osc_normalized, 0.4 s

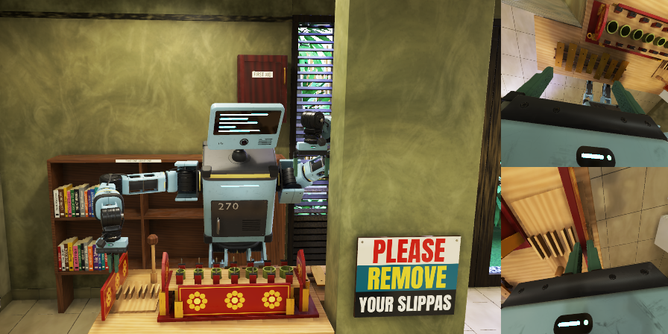R 466 -500 870, 0 1 -100, 0 -100 -1, 11. L 430 266 1233, 0 0 -100, 0 -100 0, 110. Base. Camera 2088 -91 1538, -98 7 -17, 7 100 1

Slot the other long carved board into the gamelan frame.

[0.000, -0.001, 0.098, 0.000, 0.000, 0.000, 1.00, 0.000, 0.000, 0.000, 0.000, 0.000, 0.000, -1.00, 0.000, 0.000, 0.000]
